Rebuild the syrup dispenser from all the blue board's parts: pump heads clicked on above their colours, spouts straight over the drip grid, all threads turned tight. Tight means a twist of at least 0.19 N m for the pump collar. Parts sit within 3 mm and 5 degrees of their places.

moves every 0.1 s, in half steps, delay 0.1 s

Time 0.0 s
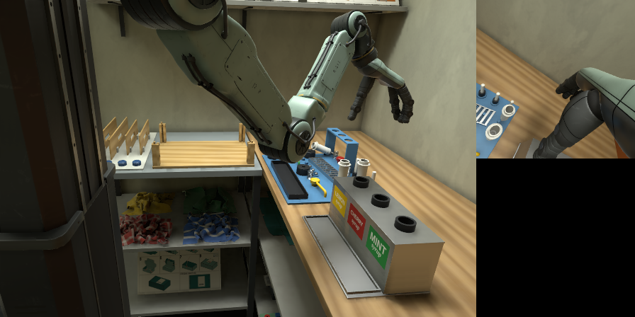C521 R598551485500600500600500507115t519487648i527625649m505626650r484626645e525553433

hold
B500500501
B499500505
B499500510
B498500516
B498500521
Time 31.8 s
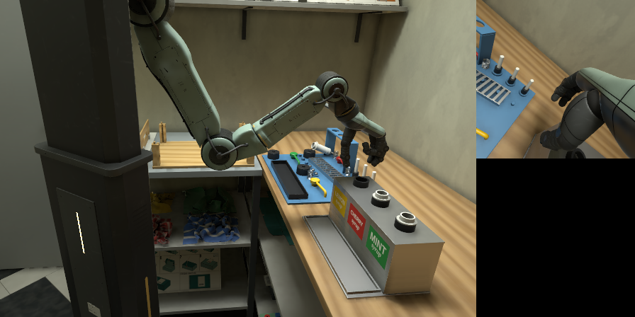C521 R592587487504600500598496519065t519514649i531598650m508598650r487548580e487575471

R509530600
R507532599500500500500
R507534599500500500500
R507540599502498501500
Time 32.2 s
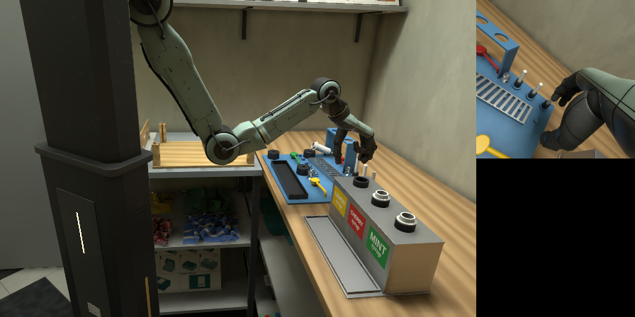C521 R593594510503600500598497520066t519514649i531598650m508599650r487548580e487574480

R506544593
R505548579
R506550562
R504546539
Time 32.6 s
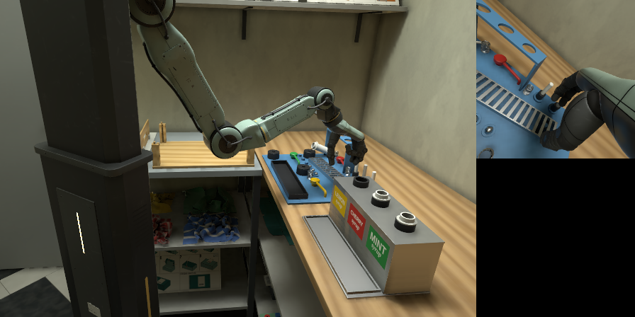C521 R595605529502600500598498521066t519514649i531598650m508599650r487548580e488573487

R502538520
R499522507
hold
R500500497500498500500
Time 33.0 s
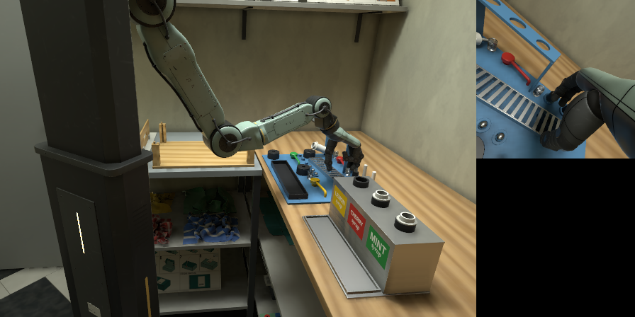C521 R595611534502600501598498521066t519514649i531598650m508599650r487548580e488573489

hold
hold
R500520500
R500540500500502500500
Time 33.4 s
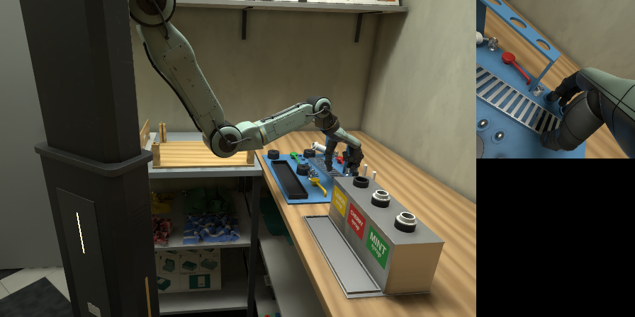C521 R595612533502600501598498522066t519514649i531598650m508599650r487548580e488573489

R501542498
R503532500
R500526500
R500520500
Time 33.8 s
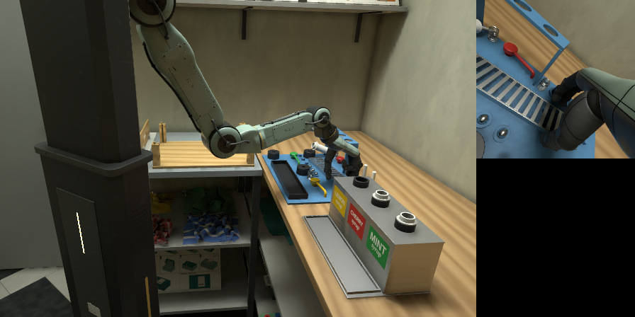C521 R595620533502600500598498521066t519514649i531598650m508599650r487548580e487573489

R500510500
hold
hold
Rt500505500i500497500m500497500
Rt500506500i500495500m500495500
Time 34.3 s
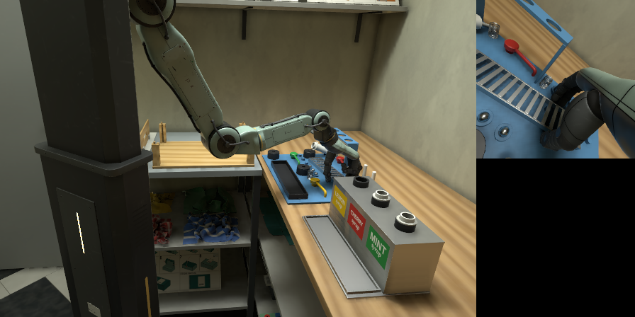C521 R595622533502600500598498521066t519514649i531598650m508599650r487548580e487573489

Rt500506500
Rt500504500i500495500m500495500
Rt500499500i500495500m500495500
Ri500495500m500495500
